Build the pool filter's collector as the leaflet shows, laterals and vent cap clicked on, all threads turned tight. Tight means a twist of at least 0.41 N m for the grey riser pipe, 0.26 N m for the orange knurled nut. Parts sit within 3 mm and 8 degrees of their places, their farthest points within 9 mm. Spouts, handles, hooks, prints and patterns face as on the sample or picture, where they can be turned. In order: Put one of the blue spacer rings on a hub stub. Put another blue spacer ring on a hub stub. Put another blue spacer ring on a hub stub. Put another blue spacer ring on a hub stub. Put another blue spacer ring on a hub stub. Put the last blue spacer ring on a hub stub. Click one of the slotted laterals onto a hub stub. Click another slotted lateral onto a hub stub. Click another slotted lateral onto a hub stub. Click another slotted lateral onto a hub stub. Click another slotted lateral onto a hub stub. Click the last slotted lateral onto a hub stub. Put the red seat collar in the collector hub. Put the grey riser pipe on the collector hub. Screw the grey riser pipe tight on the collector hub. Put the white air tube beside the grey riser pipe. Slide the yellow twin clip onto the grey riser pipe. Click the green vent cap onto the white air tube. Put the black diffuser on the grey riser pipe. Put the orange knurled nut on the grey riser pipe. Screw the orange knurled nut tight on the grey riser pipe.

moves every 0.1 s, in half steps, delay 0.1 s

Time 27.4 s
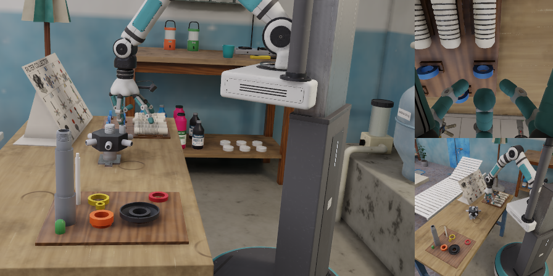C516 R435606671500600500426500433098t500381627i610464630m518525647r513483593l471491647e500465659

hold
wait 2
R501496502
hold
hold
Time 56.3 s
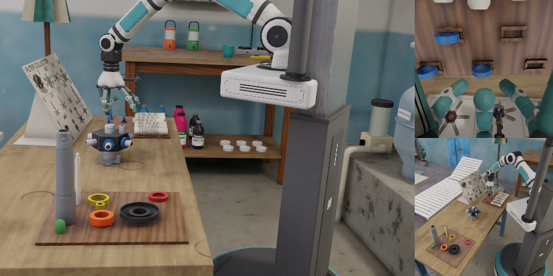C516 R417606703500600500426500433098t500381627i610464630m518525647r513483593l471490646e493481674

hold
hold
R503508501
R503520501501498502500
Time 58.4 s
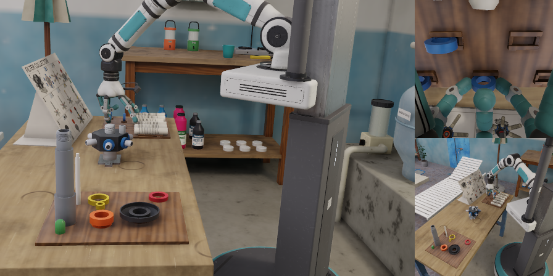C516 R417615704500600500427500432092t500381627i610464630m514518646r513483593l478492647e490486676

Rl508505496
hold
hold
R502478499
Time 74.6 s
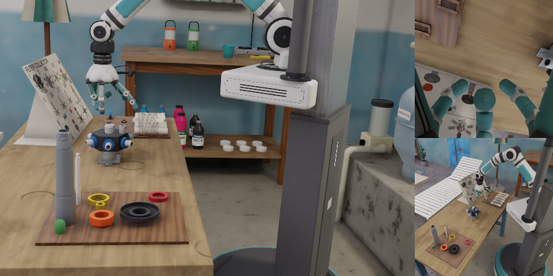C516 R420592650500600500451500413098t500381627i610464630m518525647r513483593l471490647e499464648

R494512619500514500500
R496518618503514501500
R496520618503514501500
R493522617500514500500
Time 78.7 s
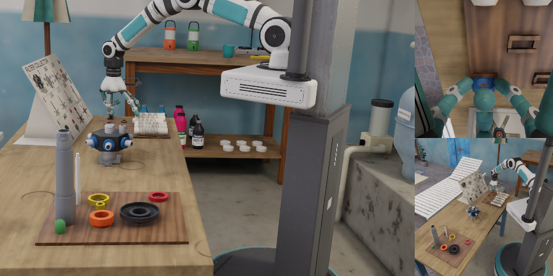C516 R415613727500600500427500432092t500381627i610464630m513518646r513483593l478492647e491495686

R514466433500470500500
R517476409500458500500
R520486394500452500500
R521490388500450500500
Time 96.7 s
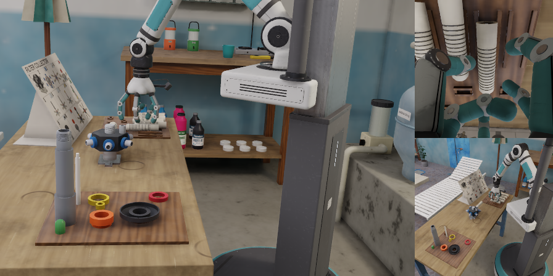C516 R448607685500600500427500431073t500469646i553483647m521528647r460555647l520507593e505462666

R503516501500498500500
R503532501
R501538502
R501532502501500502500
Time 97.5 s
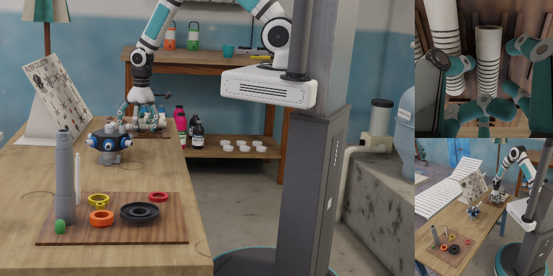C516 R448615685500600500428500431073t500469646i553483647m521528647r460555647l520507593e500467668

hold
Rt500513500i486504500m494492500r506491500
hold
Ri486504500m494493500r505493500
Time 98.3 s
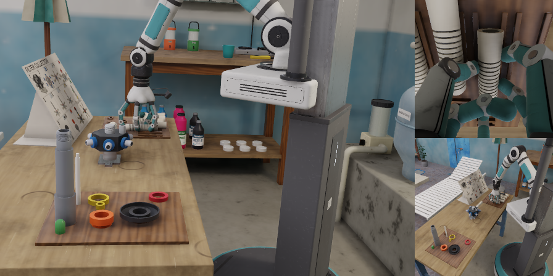C516 R448615685500600500428500431057t500479648i542487648m516523648r463549647l520507593e501467668

Rt500514492m491487493r512486498
Rt500515490m490485492r514486498
hold
hold
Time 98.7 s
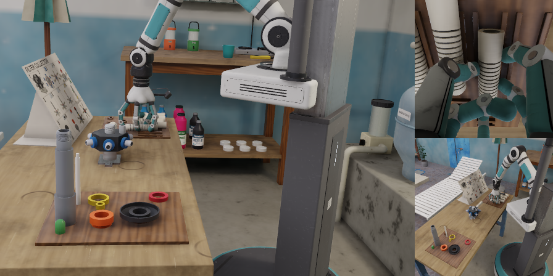C516 R448615685500600500428500431056t500480647i542488648m516522648r464549647l520507593e500467668

hold
R503478501
R501458497
R487444480503504501500
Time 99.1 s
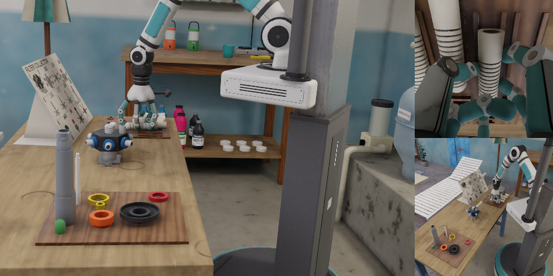C516 R448612685500600500428500431056t500480646i542488648m516522648r464549647l520507593e501466667

R473440455504508498500
R457444433505514497500
R444452417508518498500
R440458410508518498500
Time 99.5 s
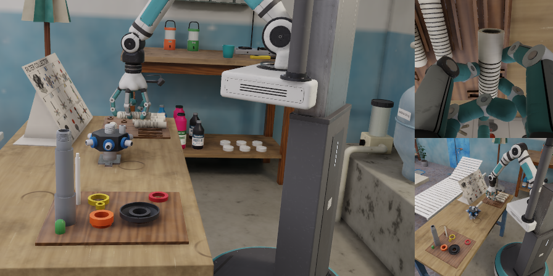C516 R440601674501600504423503437056t500480646i542488648m516522648r464549647l520507593e505460660

R440460410508518498500
R440462410508518498500
R439468408508518498500
R438474406509518500500
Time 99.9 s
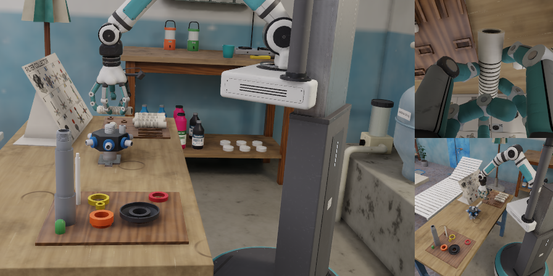C516 R427592654504599510415509448056t500480646i542488648m516522648r464549647l520507593e501462648

R438480406509518500500
R437486405507518501500
R437492405507518501500
R437496405509518500500
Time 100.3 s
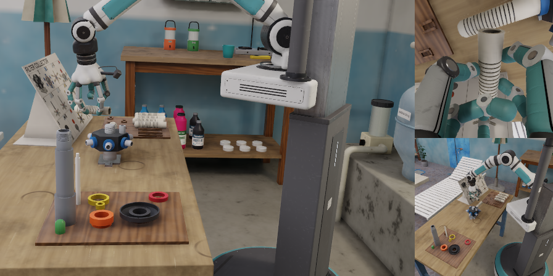C516 R413589633507598516409513461056t500480646i542488648m516522648r464549647l520507593e495470637

R439502408510518501500
R453522425508518502500
R468540449508516502500
R487552484505510502500
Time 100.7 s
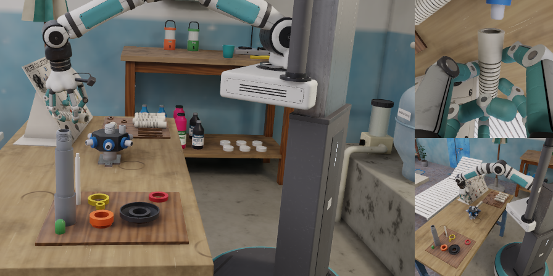C516 R401592615510597522404515475056t500481646i542488648m516522648r464549647l520507593e486488626

R506552511
R512540523
R512526518
R507512508
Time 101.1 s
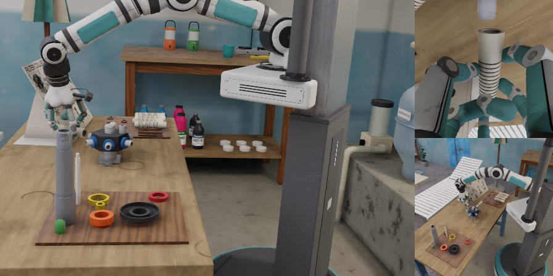C516 R401602617510597524404515478056t500481646i542488648m516522648r464549647l520507593e483496625

R504502503
R503498501
hold
hold
R511498499
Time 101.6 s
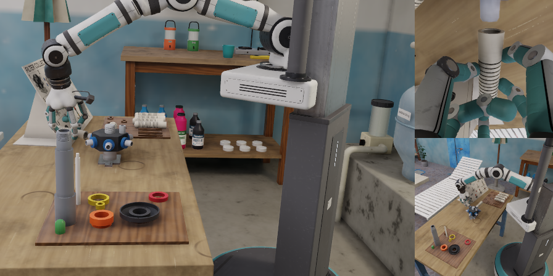C516 R401604617510597524404515478056t500481646i542488648m516522648r464549647l520507593e483496625

R519498497500498500500
R524496494
R523496492
R523496492
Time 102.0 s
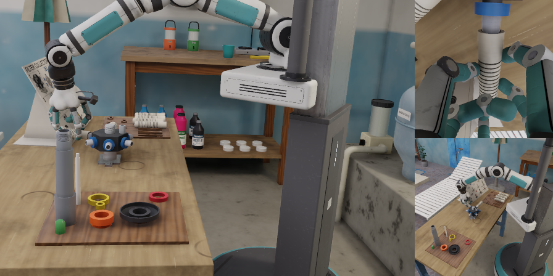C516 R405604616509597524404515477056t500481646i542488648m516522648r464549647l520507593e484493625

R523496492
R523498492
R521498493
R523498492t500501501m499497498r504496500
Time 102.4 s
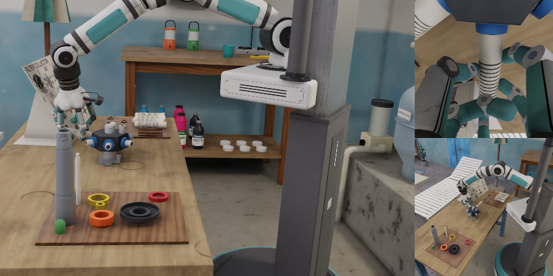C516 R408604615509597524404514477056t500481646i541489648m515523648r463550647l520507593e486489624

R528498489t500501502m498493497r507492500
R528498489m498489495r511486499
R526500488t500499502m498483493
R519500490t500496502m498479492
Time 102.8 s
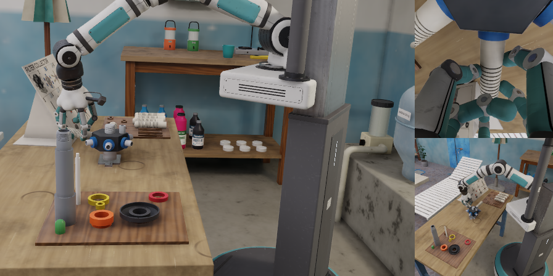C516 R410604615508597524404514477060t500484647i540493647m515527648r461554647l520507593e488487624

R514500492t500494501
R505500497
R498500501
R500500500
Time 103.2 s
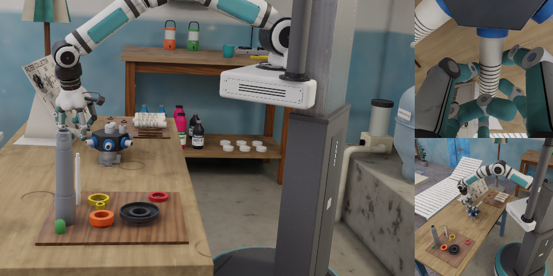C516 R409604615509597524404514477058t500480647i540490648m516522647r462551647l520507593e487488624

Rt500504498m496485493r511488499
Rt500508497i486503496r511490499
Rt500510496m495487494
Rt500498498i511496500m504505500r497504500
Rt500489497i515495500m505507499r494506500
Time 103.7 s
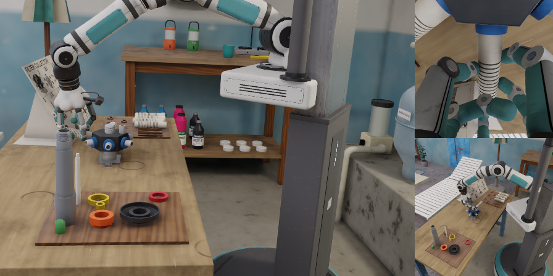C516 R408604615509597524404515477056t500480647i541489648m517520647r463549647l520507593e486489624

Rt500489496i515494500m505507498r492508499
Rt500488496i514495499m505507499
Rt500494501i503498499m501503500r500501500
Rt500499503i498500499m499501501r503498500
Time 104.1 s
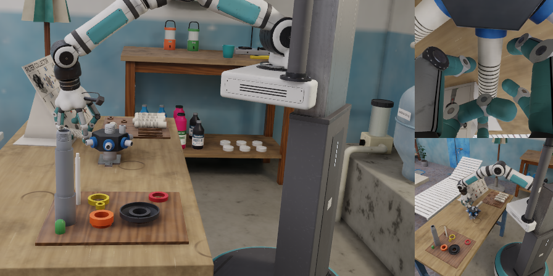C516 R409604614509597524404515477076t500469643i556483648m522527646r456557646l520507593e487489624

Rt500502504i495501500r504497501
Rt500503502i496500500
Rm499500500r502499500
Rm499500500
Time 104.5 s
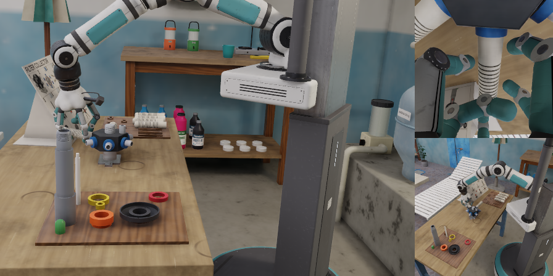C516 R409604615510597524404515477074t500468647i554483647m521528647r459555647l520507593e486489624

hold
hold
R500478496
R501458497
R513450520498496501500
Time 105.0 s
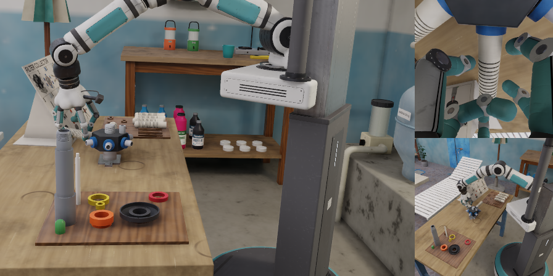C516 R408601614509597524404515477073t500469647i553483647m521528647r460554646l520507593e487489624

R530456552494490501500
R545470583491486500500
R557486601490484499500
R560494606490482499500
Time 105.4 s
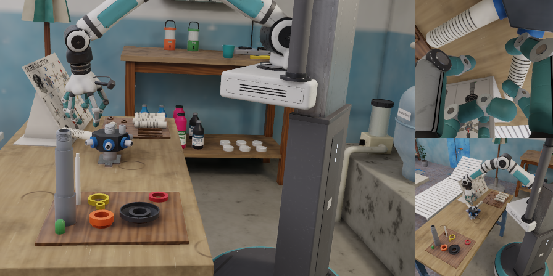C516 R415594627507598520406513469073t500469647i553483647m521528647r460554646l520507593e492476630

R560496606491482500500
R563500607491484500500
R563504607491484500500
R560510606491482500500
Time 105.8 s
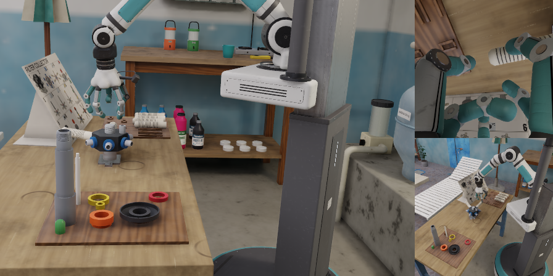C516 R428594650505599513411510456073t500469647i553483647m521528647r460554646l520507593e500464643

R560518606491482500500
R561526604492482502500
R558528603492482502500
R558528598492482502500
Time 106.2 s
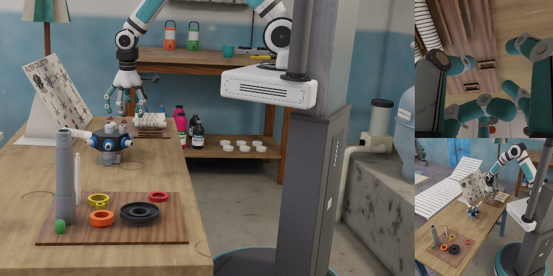C516 R441599673502600507418506444073t500469647i553483647m521528647r460554646l520507593e505459655

R556528595494484501500
R547526583495486503500
R539520568495488503500
R527512547496492502500
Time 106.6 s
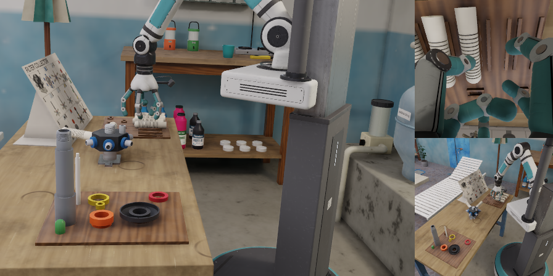C516 R451605692500600501425501434073t500469647i553483647m521528647r460554646l520507593e507460668

R519508531498494501500
R510504515
hold
hold
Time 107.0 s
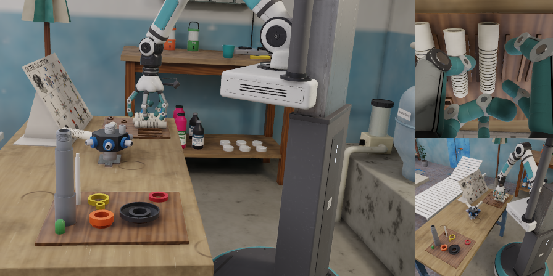C516 R454607697499600500427499432073t500469647i553483647m521528647r460554646l520507593e508461673

hold
R503516501
R501534502
R500538500502500499500
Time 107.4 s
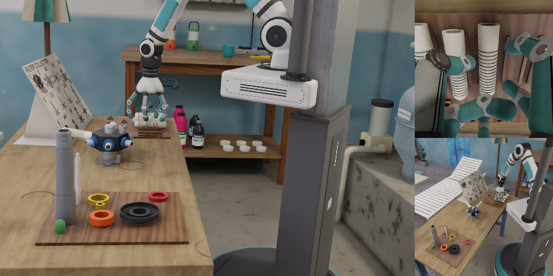C516 R454610697500600500427500432073t500469647i553483647m521528647r460554646l520507593e507462673

R500530500
R502516499500500500500
hold
R503498501
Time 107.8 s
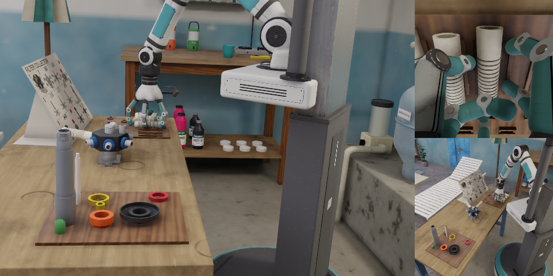C516 R454615697500600500427500432073t500469647i553483647m521528647r460554646l520507593e504466675

hold
Rt500511500i490504499m494492500r506492500
Rt500513500i485505500
Ri486505500
Rt500509499i491503500m497496500
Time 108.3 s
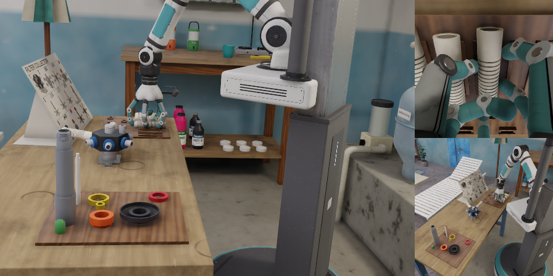C516 R454615697500600500427500432059t500477648i543486647m516523647r464549646l520507593e504466675

Rt500512497i490503499m496494499r504494500
Rt500515494i486504497m494492498r506492500
Rt500517491i482504495m493489496r508489499
Rt500518489i481503494m492487494r510486499
Rt500518487i481501494m492485492r511484498
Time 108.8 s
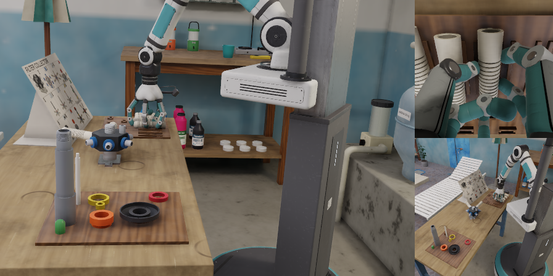C516 R454615697500600500427501431057t500480648i541489648m516523649r464550647l520507593e504466675

Rt500518486i480499494
hold
hold
hold
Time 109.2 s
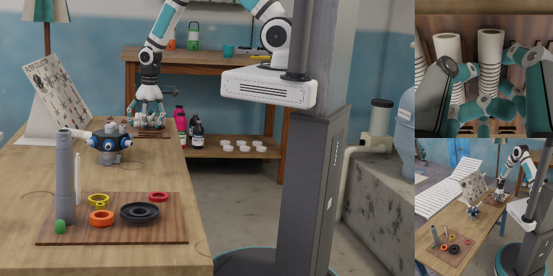C516 R454615697500600500427500431056t500481645i540489647m515522648r464549647l520507593e504466675

R503480501
R504460498500504500500
R506450481500520500500
R507452462500540500500
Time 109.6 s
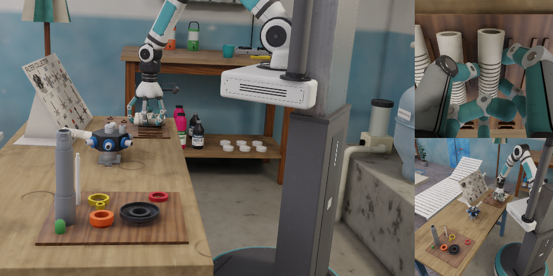C516 R454611697500600500426500432056t500481645i540489647m516522648r464549646l520507593e506464673

R510464447500556500500
R511478437500566500500
R514488433500570500500
R514488433498570501500
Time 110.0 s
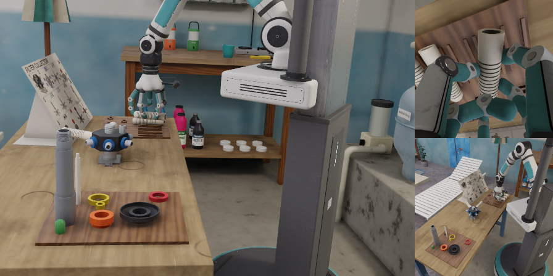C516 R456604686500600501406500465056t500481645i540489647m516522648r464549646l520507593e510457666

R514486433498570501500
R514488433498570501500
R511488433498570501500
R512488434500570500500
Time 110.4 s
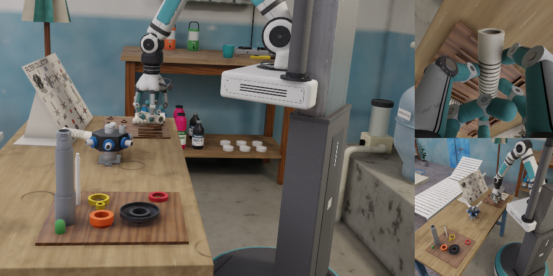C516 R458601671500600500401500517056t500481645i540489647m516522648r464549646l520507593e513453659

R514486433500572500500
R514488433498572501500
R514488433498570501500
R514488433498570501500
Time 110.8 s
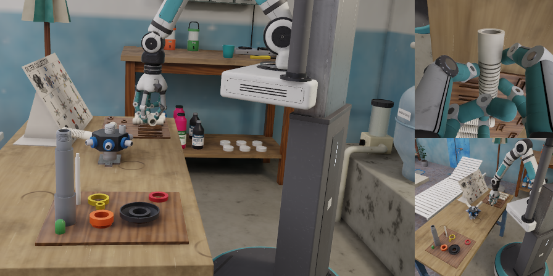C516 R461599657500600501424499565056t500481645i540489647m516522648r464549646l520507593e516450651

R514486433498570501500
R514486433498570501500
R512488434497570499500
R512488434497570499500
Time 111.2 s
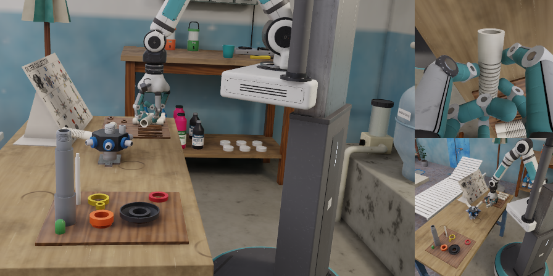C516 R463597642499600501467499594055t500481645i540489647m515522648r464549646l520507593e519448644

R512492434500570500500
R514498438500566500500
R510520456498546501500
R503540476498526501500
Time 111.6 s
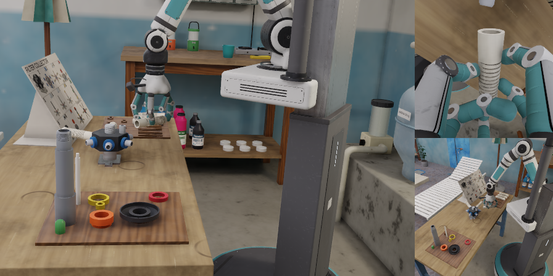C516 R466595627500600501517499598055t500481645i540489647m515522648r464549646l520507593e521447638

R500542491
R501532497
R503516501
hold
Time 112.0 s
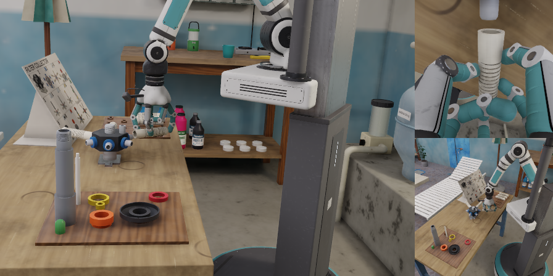C516 R466604624500600500529500596055t500481645i540489647m515522648r464549646l520507593e514452635

hold
R495498496500500500500
R490498490501498497500
R486498487
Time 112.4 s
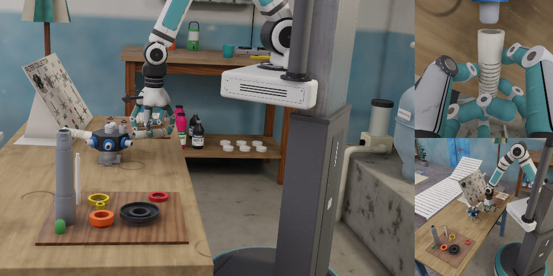C516 R465604623500600500528500596055t500481645i540489647m515522648r464549646l520507593e514452635

R483498486
R483498486
R483498486
R484498488
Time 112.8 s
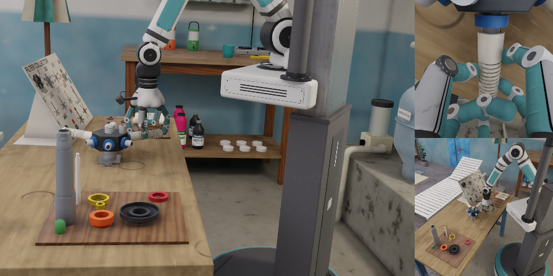C516 R461604620501600501528499596056t500481645i540489647m516522648r464549646l520507593e512454633

R485498490
R483496489
R478496485t500500504i495497499m499494497r505493500
R476496486t500502504i493494498m499490495r508489500
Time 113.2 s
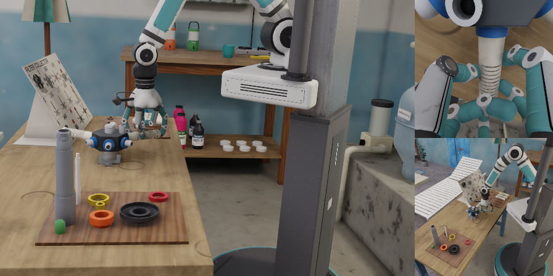C516 R460605618503600501528498596058t500483644i539492647m515525648r462552646l520507593e510456632

R475496487t500503503i491489498m499486494r512484499
R480498493t500498504i490489497m499480492r511483499
R485498497t500495503i488490497m498478492
R495498503t500492502i487490496
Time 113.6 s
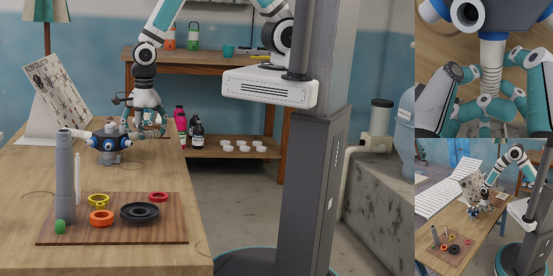C516 R459604618503600501528499596058t500484648i540493647m517524648r463554647l520507593e510456632

R501500506500500504500
R499500503
Rt500504496i494499500r510487499
Rt500507494i491500499m495488494
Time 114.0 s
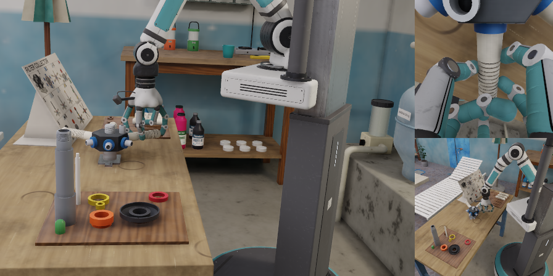C516 R460604619502600500529499596056t500478649i540487647m518518647r464548647l520507593e511455633

Rt500510492i488501499r511487499
R496498497t500497496i504497500m504505500r495506500
Rt500489497i513493500m505507499r492511500
Rt500487497r490513499
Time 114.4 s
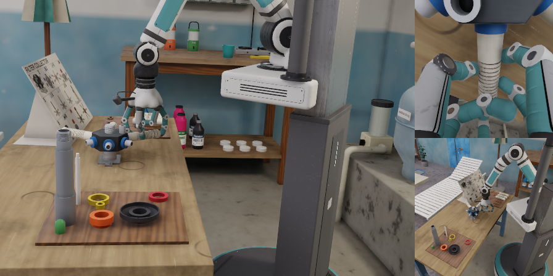C516 R460604619501600501528499596060t500478644i542488647m519520647r463551647l520507593e511455632

Rt500481501i513493500m506507500r494507499
Rt500494503i506498499m501504500r501499499
Rt500502504i501501499m499503501r504495500
Rt500508502i498502499m497501500r504495500
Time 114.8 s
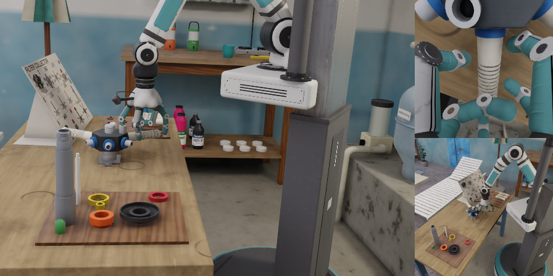C516 R459604619501600501528499596082t500462645i555481647m524527646r457558646l520507593e511455632

hold
Rm498500500r502499500
hold
hold
R503478501
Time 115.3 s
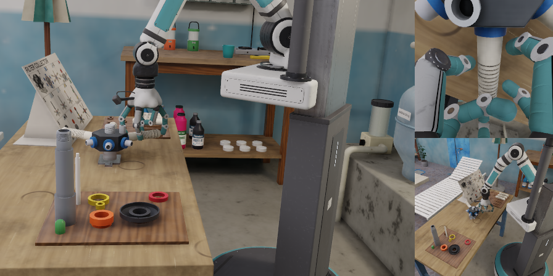C516 R459604619501600501528499596073t500469646i553483646m521528646r460555646l520507593e511455632

R503458505500496500500
R501450527500480500500
R498456551500462500500
R496472573500444500500
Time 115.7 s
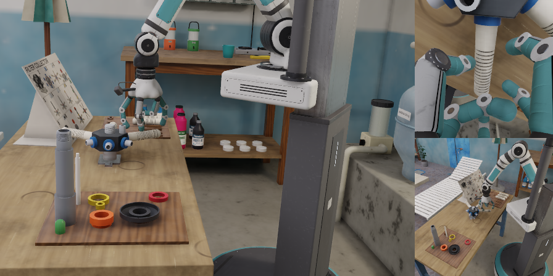C516 R459596623501600501518499598073t500469646i553483646m521528646r460555646l520507593e516451635

R496488584500434500500
R491496589500430500500
R491496589500428500500
R494496590500428500500
